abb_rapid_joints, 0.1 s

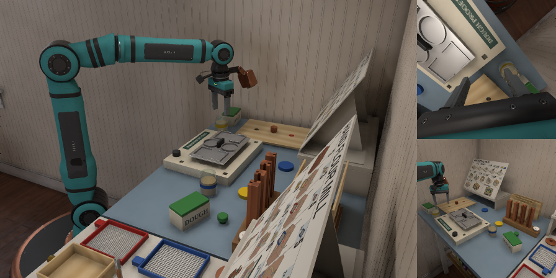R joints -22 -4 100 0 84 -17, 579 207 136, 0 -1 -100, -63 78 -1, 71. Base. Camera 674 -1053 616, -11 89 -44, 99 11 -2
MoveAbsJ [-22.0,-3.9,100.1,-0.5,83.5,-17.0], vmax, fine, tool0;
g_MoveTo 70.9;
Set_base [0.0,0.0,0.0];

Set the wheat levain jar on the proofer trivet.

MoveAbsJ [-28.2,-1.5,98.4,0.1,82.7,-1.5], vmax, fine, tool0;
